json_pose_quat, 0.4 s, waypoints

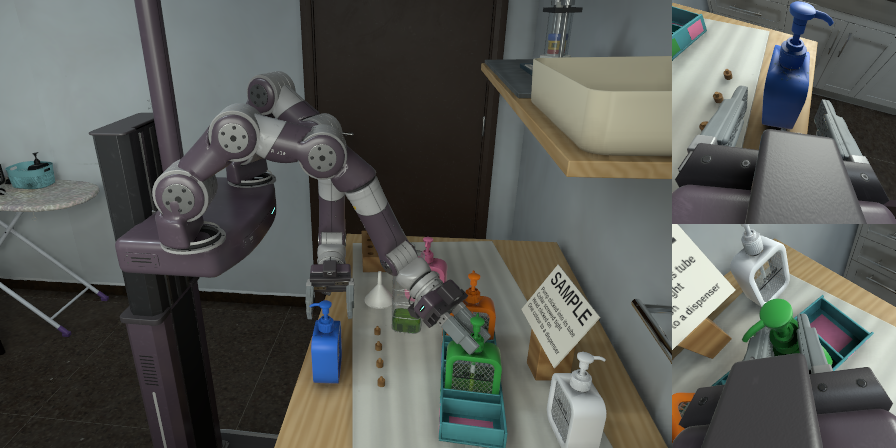R 630 -234 145, 70 -52 -50, -59 -81 0, 31. L 323 -111 108, 13 -93 -35, -99 -13 -1, 80. Base. Camera 518 -1069 742, -16 90 -40, 99 17 -3
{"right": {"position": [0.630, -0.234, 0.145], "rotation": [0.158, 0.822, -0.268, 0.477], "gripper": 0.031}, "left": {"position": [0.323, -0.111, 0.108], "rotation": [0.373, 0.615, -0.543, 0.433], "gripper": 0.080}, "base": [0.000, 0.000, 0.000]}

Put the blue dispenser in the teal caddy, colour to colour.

{"right": {"position": [0.630, -0.235, 0.144], "rotation": [0.157, 0.823, -0.270, 0.475], "gripper": 0.022}, "left": {"position": [0.331, -0.179, 0.088], "rotation": [0.364, 0.625, -0.532, 0.440]}}
